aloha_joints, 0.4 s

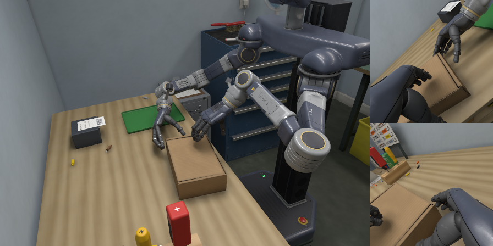R joints 36 57 -70 79 94 -52 25, 543 13 865, -33 77 -55, 94 35 -8, 88, tips 15 -3 124, 21 103 125, 4 97 125, -13 97 122, -28 97 106. L joints 42 80 -78 128 49 -93 70, 423 100 908, 8 -1 -100, -99 14 -8, 96, tips 15 7 124, 21 -102 125, 4 -105 125, -13 -101 122, -27 -98 106. Torso joints 461. Base. Camera 751 837 1480, -25 -80 -54, -94 34 -6
[0.736, 1.400, -1.357, 2.229, 0.859, -1.623, 1.215, 1.00, 0.015, 0.007, 0.124, 0.021, -0.102, 0.125, 0.004, -0.105, 0.125, -0.013, -0.101, 0.122, -0.027, -0.098, 0.106, 0.626, 0.997, -1.230, 1.381, 1.642, -0.906, 0.435, 0.92, 0.015, -0.003, 0.124, 0.021, 0.103, 0.125, 0.004, 0.097, 0.125, -0.013, 0.097, 0.122, -0.028, 0.097, 0.106, 0.461, 0.000, 0.000, 0.000]

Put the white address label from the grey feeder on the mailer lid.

[1.066, 1.390, -1.217, 2.169, 1.091, -1.479, 0.791, 1.00, 0.015, 0.012, 0.123, 0.021, -0.106, 0.124, 0.004, -0.107, 0.125, -0.013, -0.107, 0.122, -0.029, -0.105, 0.102, 0.722, 1.133, -1.346, 1.626, 1.237, -0.851, 0.887, 0.67, 0.015, 0.015, 0.125, 0.021, 0.104, 0.125, 0.004, 0.079, 0.125, -0.013, 0.080, 0.122, -0.028, 0.078, 0.109, 0.461, 0.000, 0.000, 0.000]
